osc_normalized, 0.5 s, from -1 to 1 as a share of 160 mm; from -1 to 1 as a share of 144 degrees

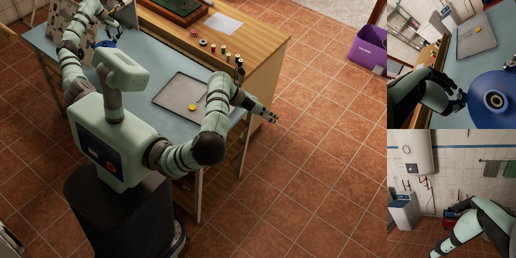R 370 -391 480, 68 -20 -71, -26 -96 2, 81, tips 13 -10 103, 18 89 104, 3 90 105. L 503 552 249, -8 9 -99, -69 71 12, 23, tips 16 -21 104, 19 -59 105, 5 -54 104. Base. Camera -447 -715 1438, 49 38 -79, 63 -78 1

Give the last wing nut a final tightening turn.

[-0.001, -0.002, 0.000, 0.000, 0.000, 0.000, -1.00, 0.000, 0.000, 0.000, 0.000, 0.000, 0.000, 0.000, 0.000, 0.000, -0.003, 0.000, 0.073, 0.001, 0.001, 0.001, 0.36, -0.006, -0.017, 0.000, 0.003, 0.008, 0.002, 0.000, -0.006, 0.001, 0.000, 0.000, 0.000]
